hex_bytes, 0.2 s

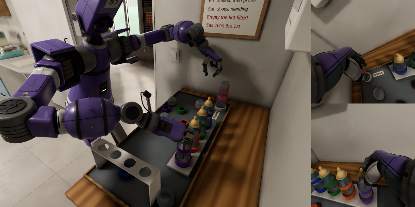R 96 413 457, 48 73 49, 79 -12 -61, 22, tips 15 29 124, 24 63 124, 6 68 126, -10 42 56. L 280 333 818, 0 100 -1, -92 1 38, 24, tips 15 -28 124, 24 -66 125, 6 -66 126, -10 -40 66. Base. Camera 1477, -1 53 85, 100 2 0

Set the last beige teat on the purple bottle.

7DC7F7822800800800EDA800800800800800800800800800800800800800800800800800800C0D800800800800800800800800800800800800800800800
